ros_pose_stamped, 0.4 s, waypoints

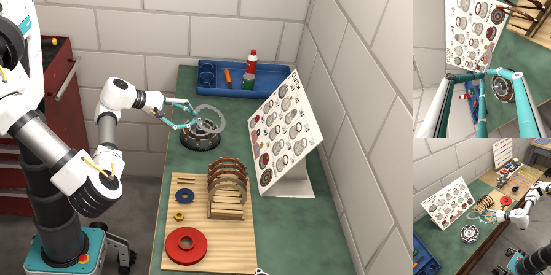R 519 119 193, 83 32 -46, -53 18 -83, 9, tips 0 0 196, 14 9 200, -14 9 200. Base. Camera 531 -932 977, 2 77 -64, 100 2 7
pose: {position: {x: 0.5193, y: 0.1192, z: 0.1932}, orientation: {x: -0.603, y: 0.605, z: -0.211, w: 0.476}}
gripper: {position: 0.0093}
thumb: {thumb_x: 0.0000, thumb_y: 0.0004, thumb_z: 0.1961}
index: {index_x: 0.0141, index_y: 0.0086, index_z: 0.1998}
middle: {middle_x: -0.0136, middle_y: 0.0088, middle_z: 0.2002}
base: {forward: 0.0000, left: 0.0000, turn_left: 0.000}

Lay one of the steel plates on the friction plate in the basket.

pose: {position: {x: 0.4960, y: 0.2022, z: 0.1249}, orientation: {x: -0.740, y: 0.423, z: -0.257, w: 0.456}}
gripper: {position: 0.0177}
thumb: {thumb_x: 0.0000, thumb_y: 0.0188, thumb_z: 0.1879}
index: {index_x: 0.0111, index_y: -0.0085, index_z: 0.1957}
middle: {middle_x: -0.0106, middle_y: -0.0083, middle_z: 0.1956}
base: {forward: 0.0000, left: -0.0001, turn_left: 0.000}
